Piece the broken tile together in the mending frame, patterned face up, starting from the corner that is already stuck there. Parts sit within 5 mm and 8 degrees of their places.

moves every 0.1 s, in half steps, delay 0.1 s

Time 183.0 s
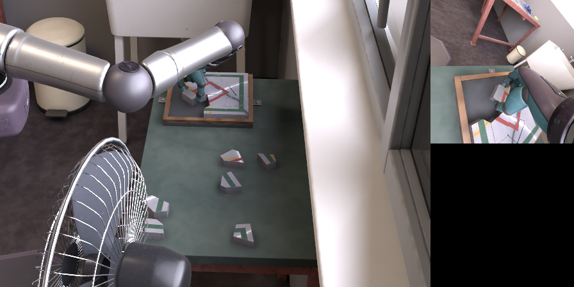C536 R485750643500600503431498573024t515520624i515573625m506545563r490543556l478542551e454688554

R501504503
R501502503
R501500503
hold
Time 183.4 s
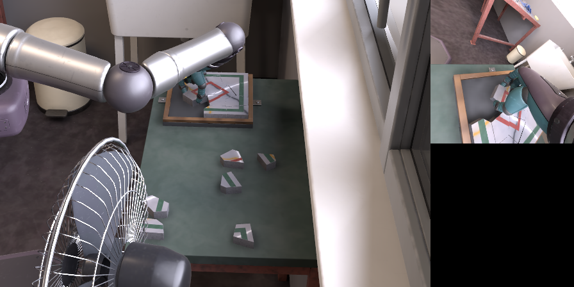C536 R485751644500600503431498573024t515520624i515573625m506545563r490543556l478542551e454688555

R500500500
hold
hold
hold
Rt501509499i501491499
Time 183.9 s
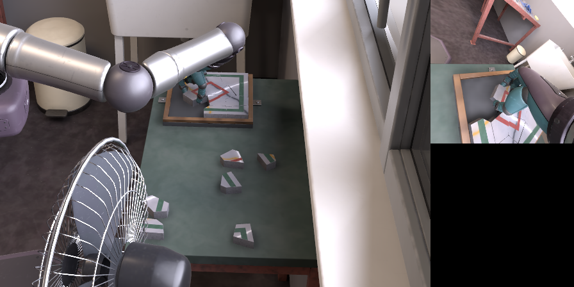C536 R485751644500600503431498573024t516520624i515573625m506545563r490543556l478542551e454688555

Rt500499500i500499500
Rt500498500i500502500
Rt500496500i500504500
hold
hold
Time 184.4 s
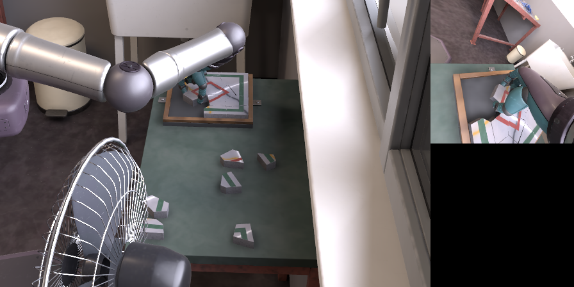C536 R486751644500600503431498573030t516516624i515578625m506545563r490543556l478542551e454688555

Rm500499505r500498504l501498502
Rm500499506r500499503l500499503
R498492499m500500506r500498506l501498506
R498482499i500501500m500500506r500500504
R499468497m500500505r500500504l500500503
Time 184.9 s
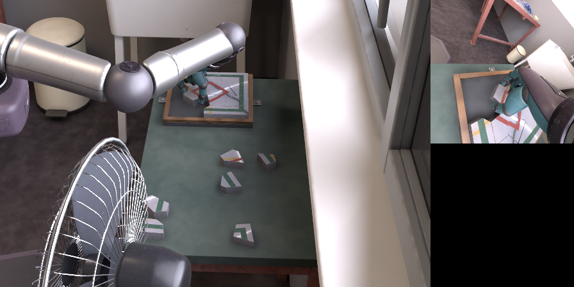C536 R486751644500600503431498573031t516515624i515578625m506544569r490541561l479540556e454688555

R500454494500502500500t500499500m500500504r500500502l500500502e499484491
R507450479500510500500r500500502l500500502
R513454458500522500500
R527466427500536500500r500499501
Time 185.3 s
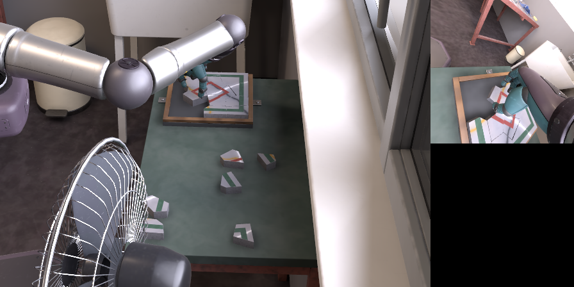C536 R487743641500600503435498576032t516515624i515579625m506544574r490541565l478539559e453685551

R536480400499552502500r500499501e458486409
R545492378499562504500r500499501e446492399
R552496363499570504500e437494396
R554500358499572502500e431496400
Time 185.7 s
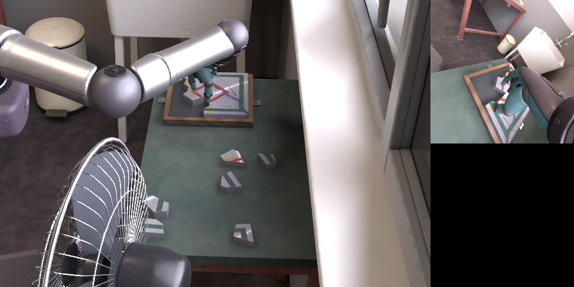C536 R493740626500600502458498591032t516515624i515579625m506544574r490540566l478539559e446683535

R555504354500574500500e429498408
R554512358500574500500e429500419
R552520361500572500500e432502430
R548524377500564500500e446498447
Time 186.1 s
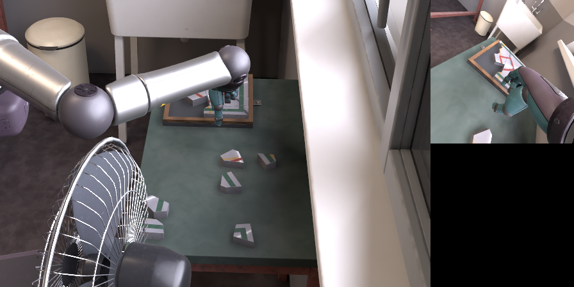C536 R503742602500600502500498600032t516515624i515579625m506544574r490540566l478539559e434682520

R539526397498554499500e456504461
R528524425498538499500e467502473
R516520455498524499500
R507512477501512498500
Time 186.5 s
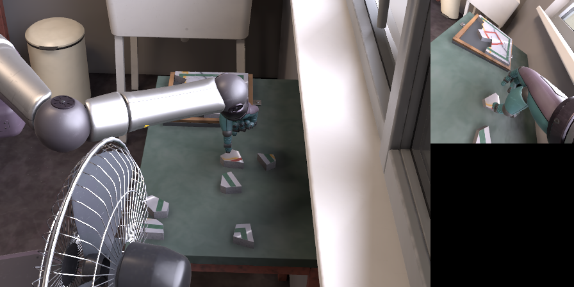C536 R510746584500600502531498595032t516515624i515579625m506544574r490540566l478539559e427683515

hold
hold
R497500501
hold
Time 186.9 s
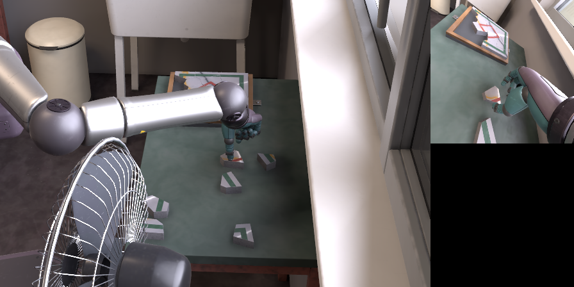C536 R510747583501600502533497594032t516515624i515579625m506544574r490540566l478539559e427683514

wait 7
R497508503t500497500i500503500
R497518503
R497530503497502501500
R497532501
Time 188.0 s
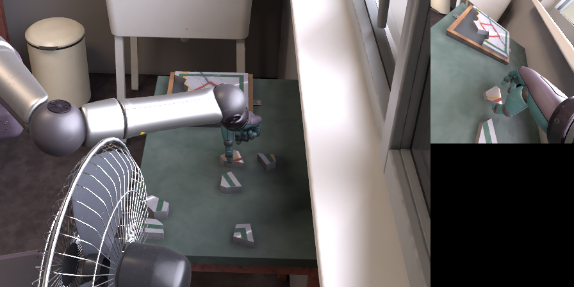C536 R510750583501600502533498594035t515512624i515581625m506544574r490540566l478539559e427684514

R497526501
R497518501500500500500
hold
hold
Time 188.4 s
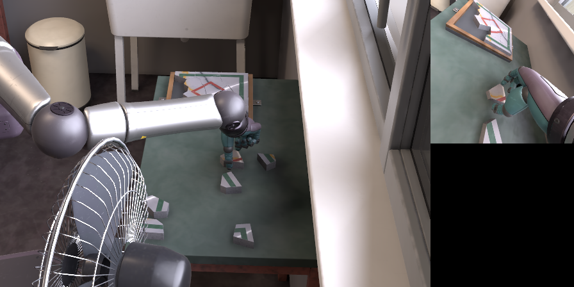C536 R510754583500600501533499594036t515512624i515582625m506544574r490540566l478539559e427686515

hold
hold
Rt500512500i500488500
Rt500505500i500496500
Rt500504500i500497500
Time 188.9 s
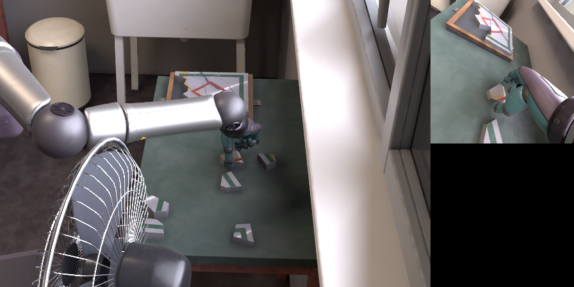C536 R510754583500600501533499594026t515519624i515575625m506544574r490540566l478539559e427686515

Rt500499500i500499500
Rt500506499i501492499m500500499r500500499
Rt500513498i501486498m500500497r500500497l500500497
Rt500501500i500499500m500500501r500500501l501500500
Rt500507499i500494499m500499500r500501500l501500500
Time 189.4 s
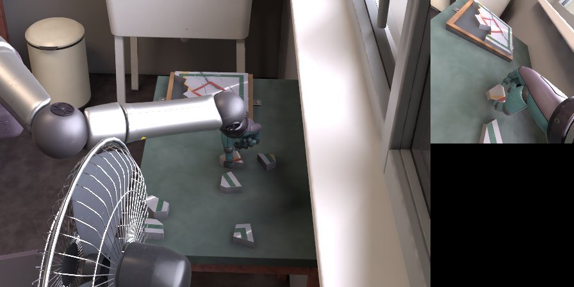C536 R510754583500600501533499594024t515520624i515572625m506544572r490540564l478539558e427686515

Rt501514497i501487497m500500497r500501498l500500498
Rt502517496i502483496m500500497r500500497l500500497
Rt501518496i502483496m500500497r500500497
Rt501517497m500500497r500500497l501501498
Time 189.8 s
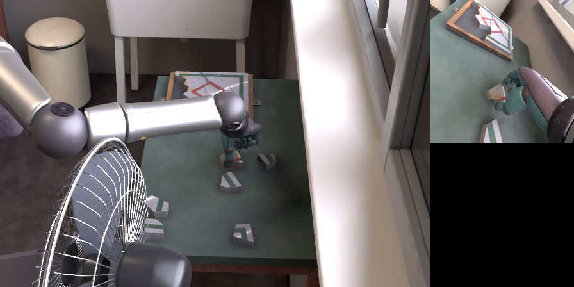C536 R510754583500600501533499594022t515521624i515572625m506544570r490540562l479539556e427686515

Rm500500497l501501498
Rm500500497r500500497l500501498
R497494501
R497486501m500500497r500501497l500500498
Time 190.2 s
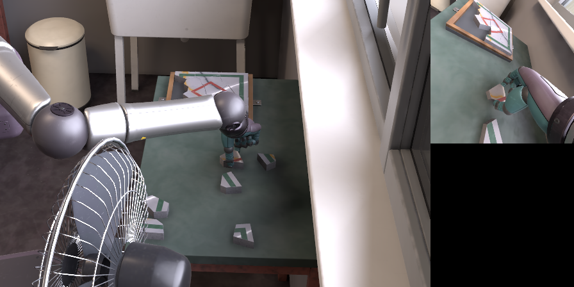C536 R510754583500600501533499594022t515521624i515572625m507544566r490541559l479541553e427686515

R497474501
R499460502e497484497
R496450507500494500500m500501498r499501499l500501499e502484501
R493446515500486500500
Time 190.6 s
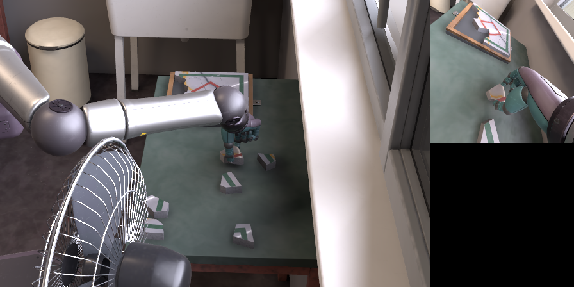C536 R510749583500600501533498594022t515521624i515572625m507544564r490542557l479541552e427683515

R485452527500470500500
R480464544500452500500
R470478562500434500500
R463488576500418500500e561514559
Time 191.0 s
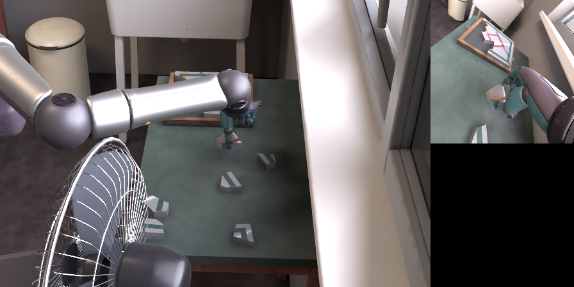C536 R506742591500600501504499600023t515521624i515572625m507545563r490542556l478542551e431682518

R458494585500408500500e567516572
R457496589500402500500e573514586
R456498591499402502500e574506597
R456498593499400502500e573498607
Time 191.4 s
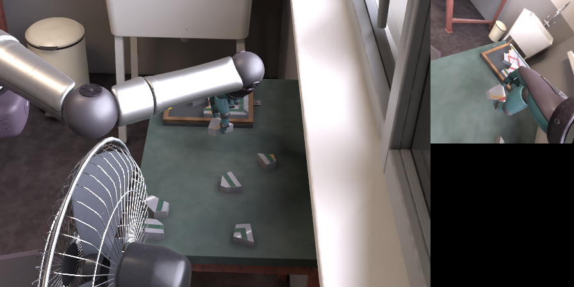C536 R499741606499600501450499587023t515521624i515572625m507545563r490542556l478542551e443684531

R456500593500402500500e569494612
R456502591500400500500e564494621
R457502589500402500500e552496619
R458506585498406499500
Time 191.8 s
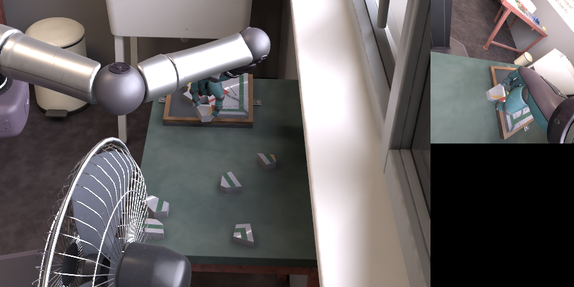C536 R493742619499600501414499551023t515521624i515572625m507545563r490542556l478542551e453683550

R463508578500416500500e537476615
R469508564500430500500e527470599
R477506545500448500500e518466575
R485506527500468500500e510478549
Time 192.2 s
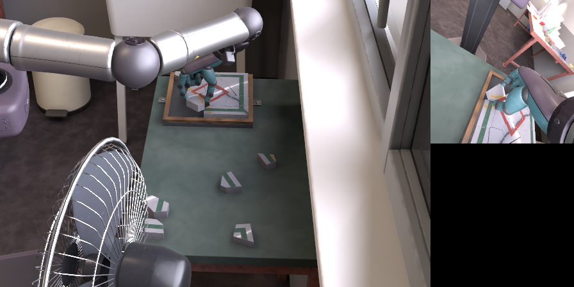C536 R487744631499600500400499510023t515521624i515572625m507545563r490542556l478542551e458679567

R491502514500484500500e506486527
Re503494511
hold
hold
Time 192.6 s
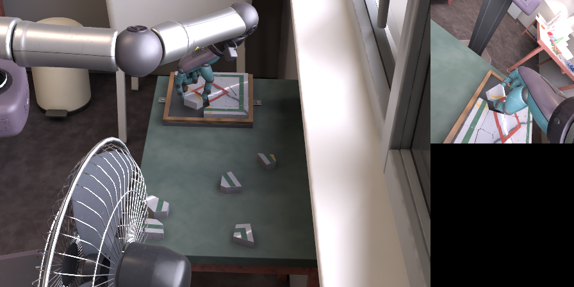C536 R487744633499600500400499503023t515521624i515572625m507545563r490542556l478542551e459677571

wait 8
R499498497
hold
hold
R499500497498500499500
R498504499496500499500
R497508501
R497512501
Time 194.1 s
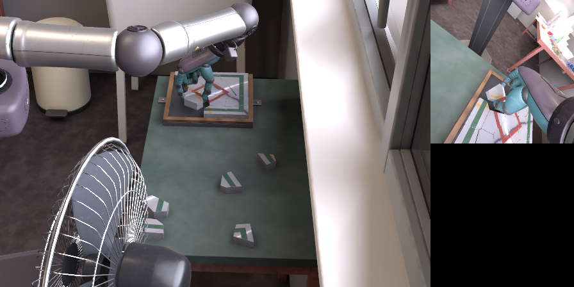C536 R487745632499600499400499503023t515521624i515572625m507545563r490542556l478542551e459677571

R498516499
R499518497
R499518497
R498516499
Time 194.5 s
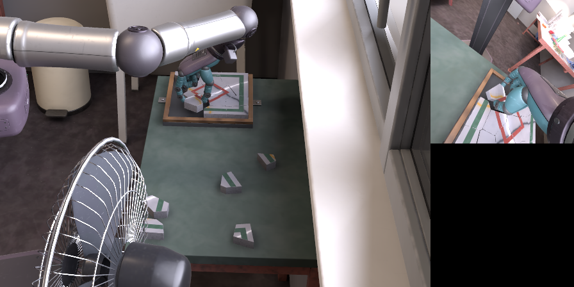C536 R487748633499600498400499503023t515521624i515572625m507545563r490542556l478542551e459678572

R498514499
R498512499
R496508499
R496506499
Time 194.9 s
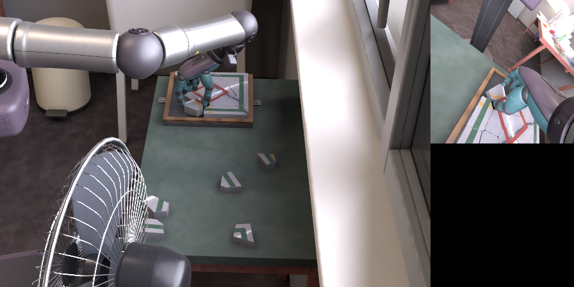C536 R487750633499600498400499503023t515521624i515572625m507545563r490542556l478542551e459680572

hold
R499500497
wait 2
Rt500509499i501491499
R498498499501500498500t500499500i500499500
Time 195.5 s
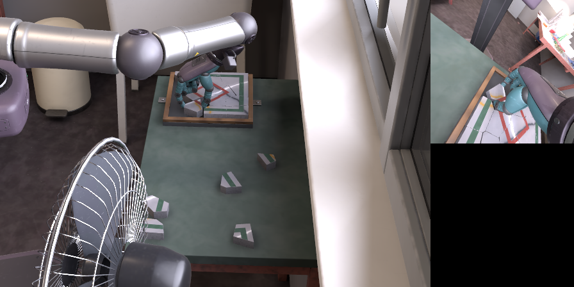C536 R486751633499600498400499503023t515521624i515573625m507545563r490542556l478542551e459680572

R498490499500500494500t500498500i500502500
R496482499500500487500t500496500i500504500
R495474496500500479500i500504500
R494472492502500473500t500497500i500502500m500500501
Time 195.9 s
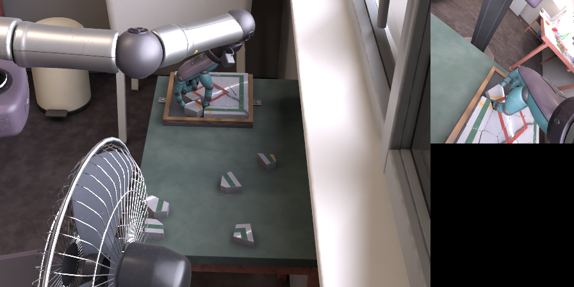C536 R486749633505600498400505503029t515517624i515577625m507545563r490542556l478542551e458677569

R500476479501500471500m500499505r500499504l500498504
R506482466500500473500m500500506l500499503
R510494461500500481500i500501500m500500506r500499507l501498504e489486457
R511502466501500490500m500500506l501498503
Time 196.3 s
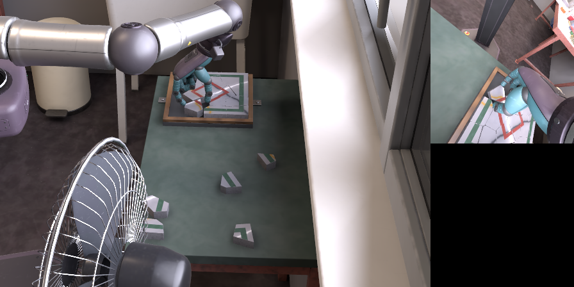C536 R488746628520598499402520503030t515515624i515577625m507544569r490541561l478540555e457670561

R507514477m500499505r500499505l501499503
R504518489r500500502
R499516496r500500502l500500502
hold
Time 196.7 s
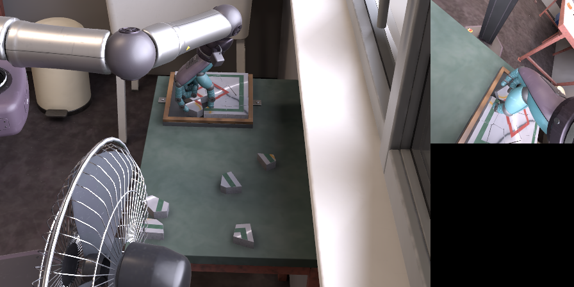C536 R489748626522598499402522503030t515515624i515578625m507543574r490540566l479539558e456672559

Rl500500501
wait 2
R504498501
R510498503
R512498508
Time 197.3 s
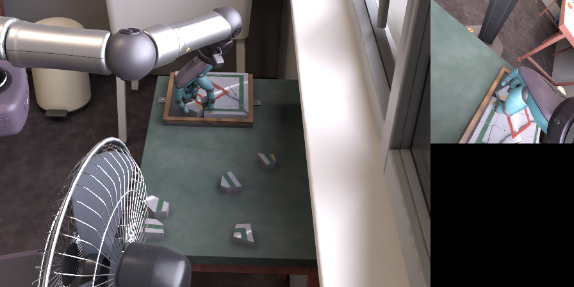C536 R490749626522598499402522503030t515515624i515578625m507543574r490540566l478539559e456672559

R513500511
R514500515
R516500516
R514498515
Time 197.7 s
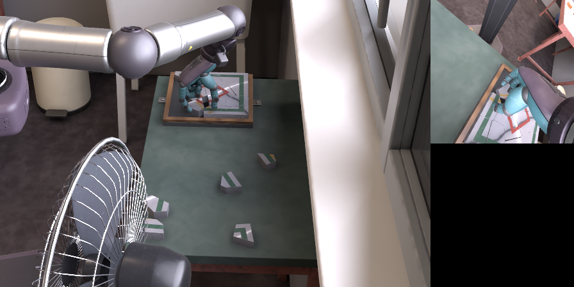C536 R492749628522598499402522503031t515515624i515578625m507543574r490540566l478539559e457673563

R511498512
R508498507
Ri501499500
hold
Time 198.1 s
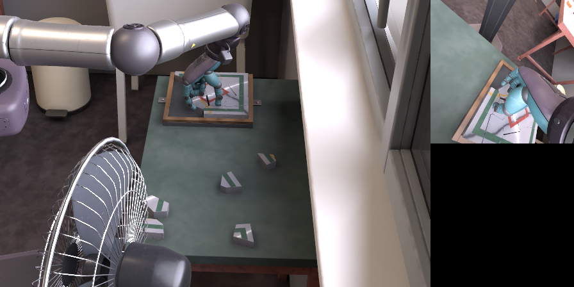C536 R494749630522598499402522503031t515515624i515578625m507543574r490540566l478539559e458673565

Ri500499500
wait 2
R500498500
hold
R499498502
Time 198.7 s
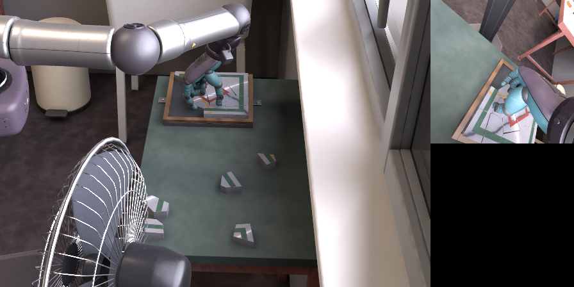C536 R494749630522598499402522503030t515515624i515578625m507543574r490540566l478539559e458673566

hold
hold
hold
hold
R499496497t500493500i500508500
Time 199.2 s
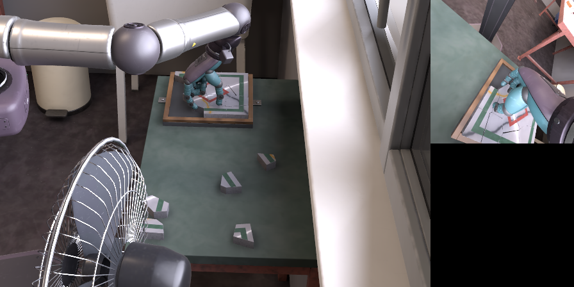C536 R494749630522598499402522503030t515515624i515578625m507543574r490540566l478539559e458673566

R497492497
R497486497
R497480497
R498470493500502500500t500499500
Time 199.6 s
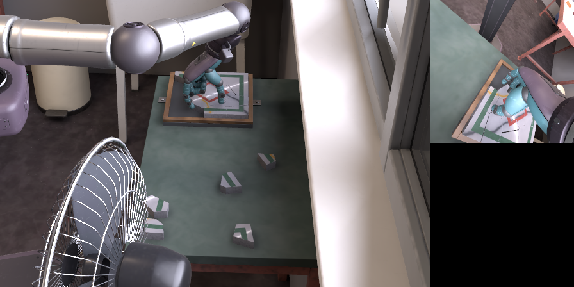C536 R494746630522598499402522503041t515509624i515585625m507543574r490540566l478539559e458672565

R500464485500508500500
R505462464501520504500e493492470
R511468438501532509500e486498451
R518480403505550518500e479514428
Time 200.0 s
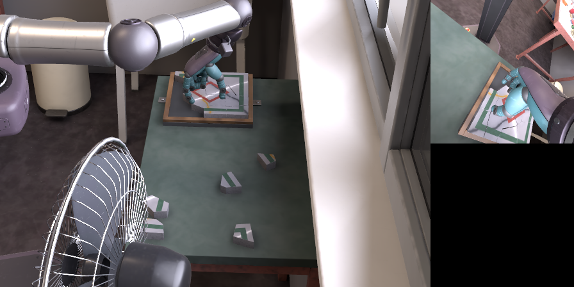C536 R495741625520598497403520512041t515508624i515585625m507543574r490540566l478539559e456670561

R523490375508566528500e474526416
R526496351513578531500
R528500341514584528500
R527502335512586516500
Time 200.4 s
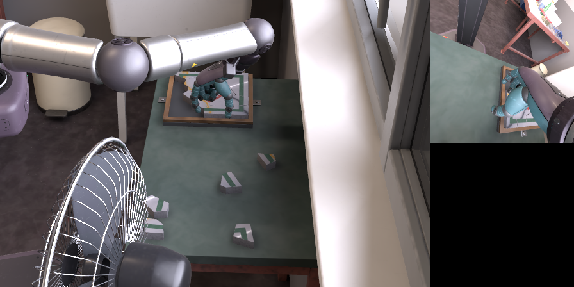C536 R499740603503600499414503551041t515508624i515585625m507543574r490540566l478539559e451674545

R525508336506586508500
R523514342503584503500e428518395
R522522352500580500500e429522408
R518526371500568500500
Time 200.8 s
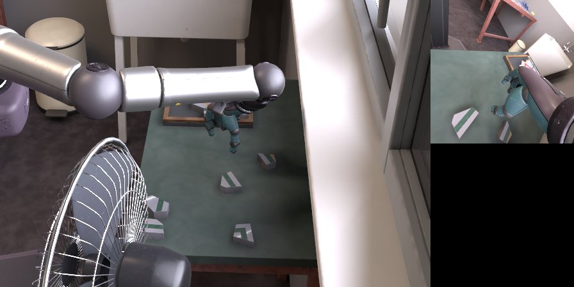C536 R504742576499600501449498586041t515508624i515585625m507543574r490540566l478539559e440676527

R514526397501554498500
R509522433501536498500
R506516462498520499500
R500508485498508499500
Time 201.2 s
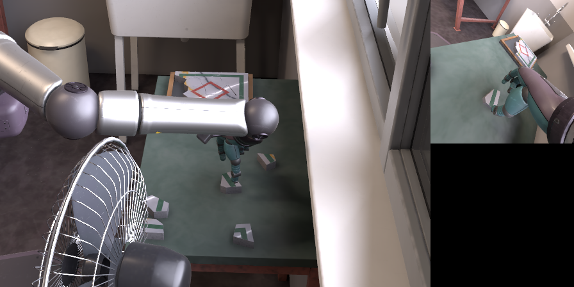C536 R506747562500600502472498596041t515508624i515585625m507543574r490540566l478539559e433679520

R499504496
hold
hold
hold
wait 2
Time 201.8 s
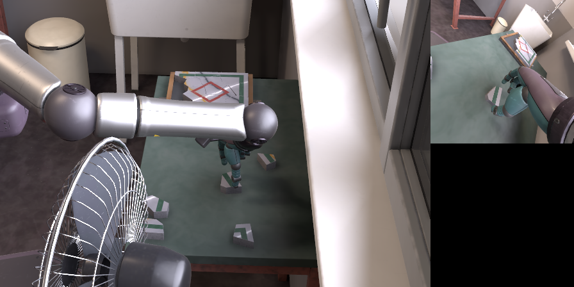C536 R507747561500600501473499596041t515508624i515585625m507543574r490540566l478539559e433679519

hold
hold
R499498504
hold
hold
R497498503
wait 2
